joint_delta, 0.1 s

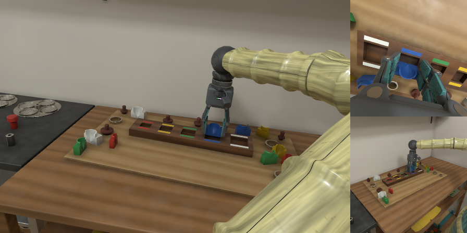R joints 131 45 49 91 -62 -81 35, 795 -338 76, 1 1 -100, 4 100 1, 52. Torso joints 413. Base. Camera 15 -314 461, 90 13 -42, 18 -98 7

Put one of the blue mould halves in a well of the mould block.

R498501498503498506501494
